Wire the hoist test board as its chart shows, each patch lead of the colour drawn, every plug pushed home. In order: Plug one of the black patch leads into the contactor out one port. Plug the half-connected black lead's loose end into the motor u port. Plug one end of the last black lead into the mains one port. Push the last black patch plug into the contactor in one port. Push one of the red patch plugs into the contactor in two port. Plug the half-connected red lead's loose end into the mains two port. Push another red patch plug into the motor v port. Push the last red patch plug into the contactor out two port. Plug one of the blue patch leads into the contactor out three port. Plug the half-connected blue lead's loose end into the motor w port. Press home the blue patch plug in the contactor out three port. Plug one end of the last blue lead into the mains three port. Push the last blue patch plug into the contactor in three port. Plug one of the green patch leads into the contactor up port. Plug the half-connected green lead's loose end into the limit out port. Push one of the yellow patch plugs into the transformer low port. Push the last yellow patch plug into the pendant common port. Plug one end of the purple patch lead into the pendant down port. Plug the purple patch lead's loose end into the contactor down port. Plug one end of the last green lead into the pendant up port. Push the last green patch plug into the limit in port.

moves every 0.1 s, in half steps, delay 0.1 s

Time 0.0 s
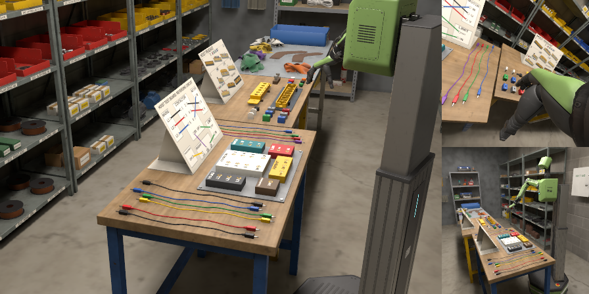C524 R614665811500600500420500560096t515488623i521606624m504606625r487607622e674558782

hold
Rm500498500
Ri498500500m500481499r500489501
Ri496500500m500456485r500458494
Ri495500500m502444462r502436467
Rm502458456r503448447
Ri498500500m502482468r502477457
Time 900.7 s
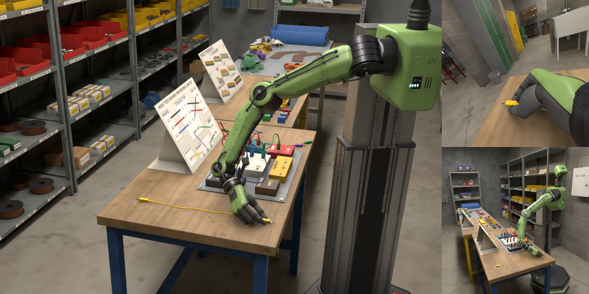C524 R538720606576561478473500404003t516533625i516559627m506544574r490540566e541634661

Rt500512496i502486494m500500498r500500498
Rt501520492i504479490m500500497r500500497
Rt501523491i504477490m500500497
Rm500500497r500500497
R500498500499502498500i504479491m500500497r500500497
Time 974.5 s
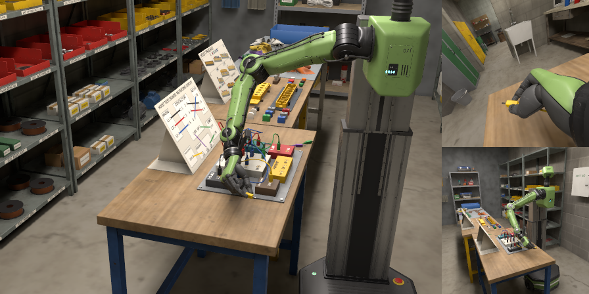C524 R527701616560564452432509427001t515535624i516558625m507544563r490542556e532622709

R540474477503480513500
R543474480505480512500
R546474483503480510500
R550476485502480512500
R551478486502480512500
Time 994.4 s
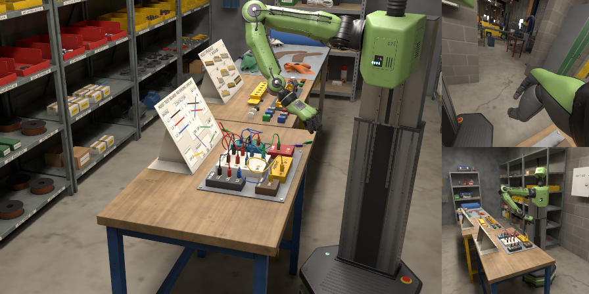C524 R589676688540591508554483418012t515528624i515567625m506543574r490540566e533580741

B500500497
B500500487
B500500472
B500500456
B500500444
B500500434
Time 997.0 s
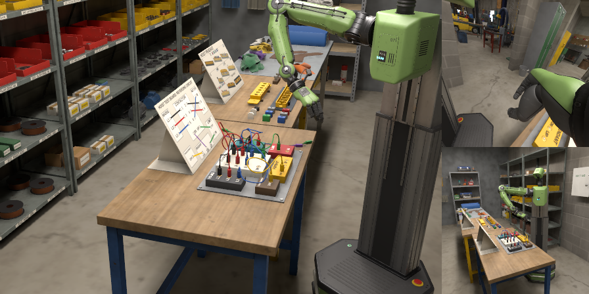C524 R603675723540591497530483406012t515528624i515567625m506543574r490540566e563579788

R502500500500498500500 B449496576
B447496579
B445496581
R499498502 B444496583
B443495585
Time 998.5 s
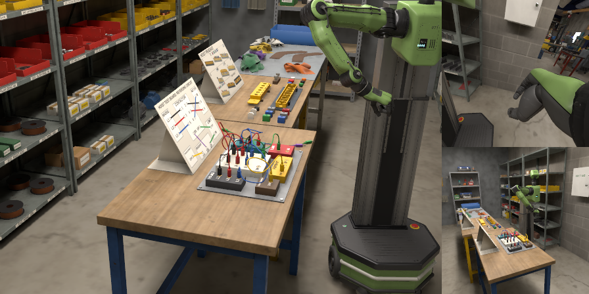C524 R670675743528591529591483463012t515528624i515567625m506543574r490540566e595579753

B467498548
B472498540
B477498533
R499502498 B482499526
B488499517
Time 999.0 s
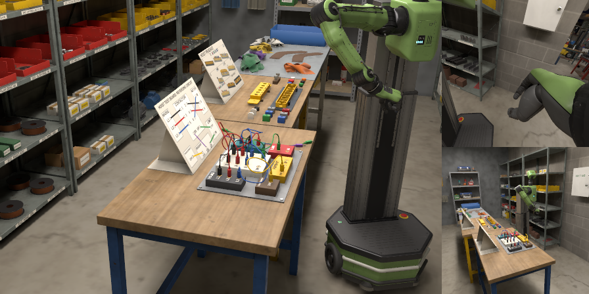C524 R679675752523591533596483478012t515528624i515567625m506543574r490540566e603579751

R499502498500502500500 B494499510
hold
hold
hold
hold
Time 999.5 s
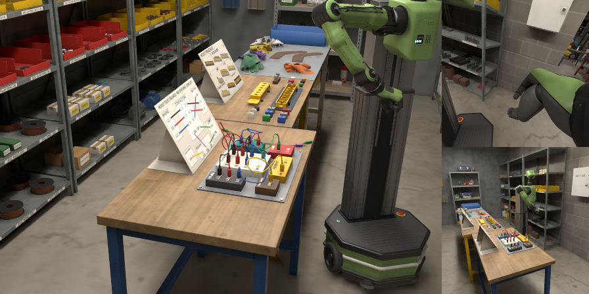C524 R680676754523591533596483479012t515528624i515567625m506543574r490540566e603579752

hold
hold
hold
B500500500 E499500
E484493
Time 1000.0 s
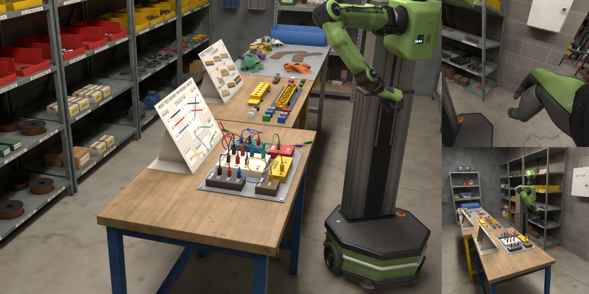C524 R681676754523591533596483480012t515528624i515567625m506543574r490540566e603579751

E455479
E423464
E402454
E403454
E425464
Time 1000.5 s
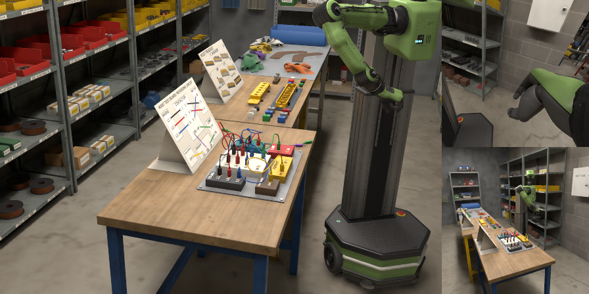C524 R681676754523591533596483480012t515528624i515567625m506543574r490540566e603579751

hold
hold
hold
hold
hold
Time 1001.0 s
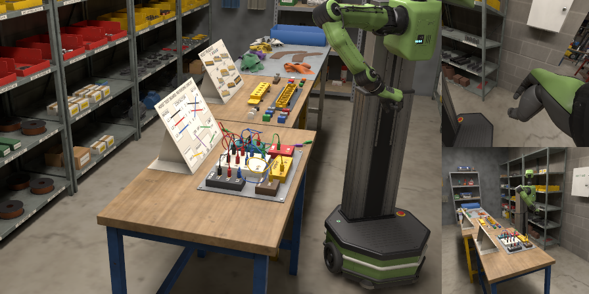C524 R681676754523591533596483480012t515528624i515567625m506543574r490540566e603579751

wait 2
R500504500
R500516500e500516500
R500534500e500532500
R501548498e499546502
R501556498e497552503
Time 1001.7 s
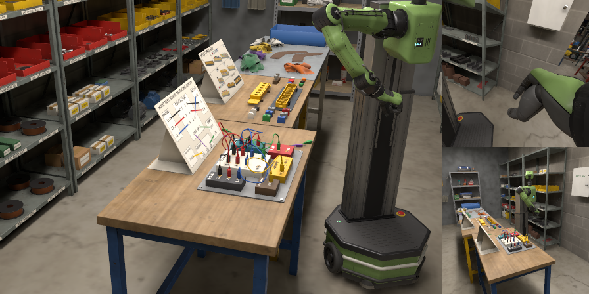C524 R680682754523592533596484479012t515528624i515567625m506543574r490540566e603586751

R503556500e497550503
R503552500e499548502
R506544500e501544498
R504532498e504536495
R504516498e503518497
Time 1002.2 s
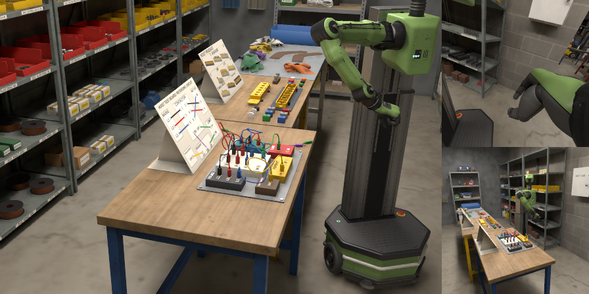C524 R680694754523592533596483480012t515528624i515567625m506543574r490540566e603598751

hold
hold
hold
hold
R490510499501502498500
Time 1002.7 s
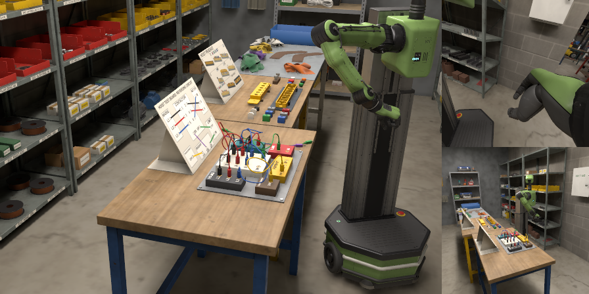C524 R681694754523592533596483480012t515528624i515567625m506543574r490540566e603598751

R480522498505506497500
R467530498508510494500
R456532496511514491500
R447534494512518489500
R440534495513520488500
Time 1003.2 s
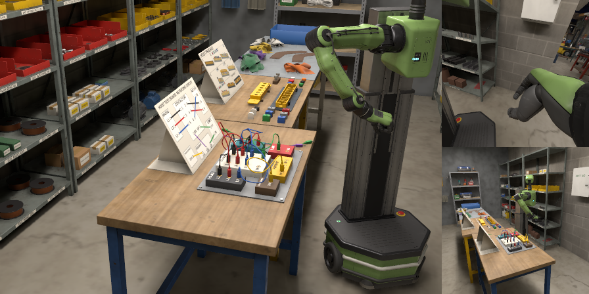C524 R672701753532587537593479468012t515528624i515567625m506543574r490540566e597607759

R433532497513522488500
R431528500513522488500t500499500i500501500
R428526506512524486500t501503499i501496499m500500499
R426524512512526486500t500500501i500498500m500501500
R422520519512526484500t500503500i500496500
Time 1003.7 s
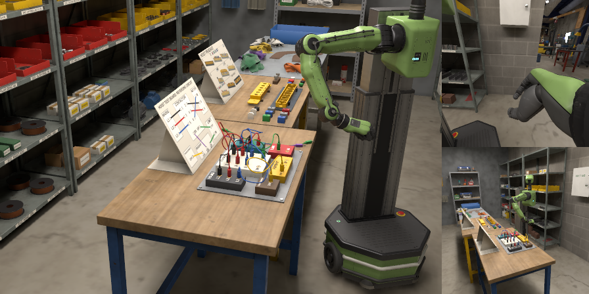C524 R654708754551577538580473447010t515529624i516565625m506543573r490540566e590618776

R421518526512526484500t500499501i500500501m500500501
R420516531512526486500t500504499i500497499m500499500
R419516535513526488500t501500500i500499500m500500501
R417512537516526490500t500499500i500501500
R415510537518524492500t500499501
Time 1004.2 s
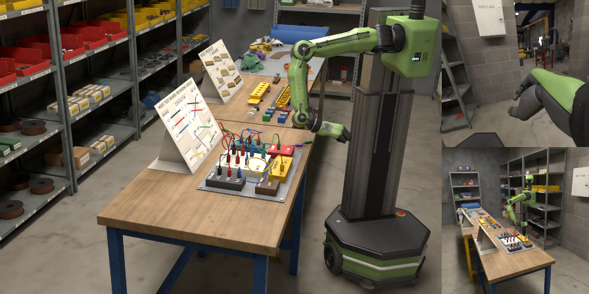C524 R633712761569565531561471426008t515530624i515564625m506543575r490540566e588627795

R413506535519524493500t500499500i500501500
R413504533521524497500
R415500527523522499500i500499500m500500499
R416494520524520500500i500501500
R416488511524520503500t500504499i500497499
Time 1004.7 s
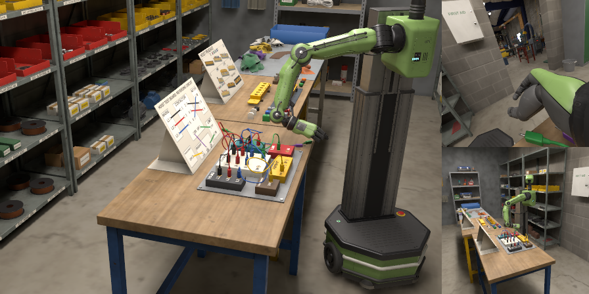C524 R610712769577557527543485411010t515529624i516564625m506544574r490540566e589631803

R417484504524520506500t500501500i500499500
R417480494524520506500t500504499i500496499
R421474487525520508500t500499501i500500501
R422472482522522509500t500503499i500497499
R427472483519522509500t499499501i499501501
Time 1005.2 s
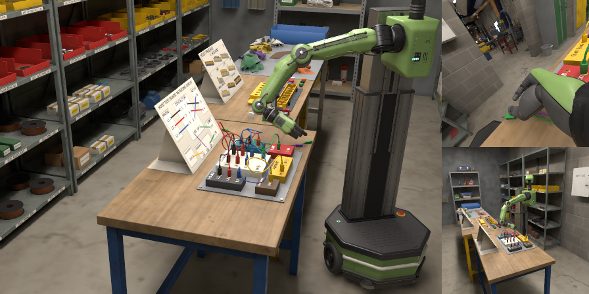C524 R588707767579556525525508403006t515532624i516562625m506544574r490540566e589632800

R434476484512524508500t500504499i500496499
R441482488506522508500t500497501i500502501
R456496493498520509500t500498500
R471508496491516508500t500497501
R489520498486510507500
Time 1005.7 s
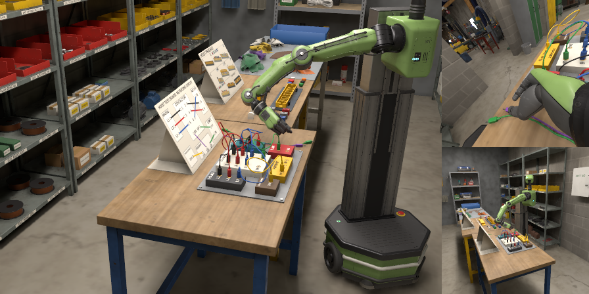C524 R575704764578561512506512401007t515531624i516563626m506544574r490540566e590635800

R500524497486506507500
R504524498488502505500
R506518500490502505500
R504510498493500502500
hold
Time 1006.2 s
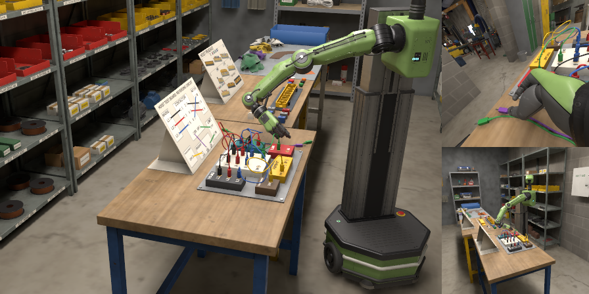C524 R575709763576565503503502400008t515530624i516563626m506544574r490540566e591639803

hold
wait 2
R500500503
hold
R500498503
R499498502
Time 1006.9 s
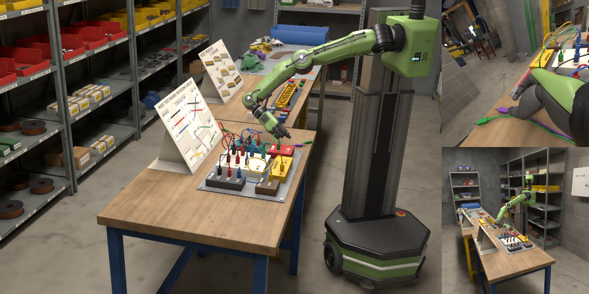C524 R575709764576565503503501400008t515530624i516563626m506544574r490540566e591639803

hold
hold
R504502498
R508504499
R510506501500500497500
R510506501
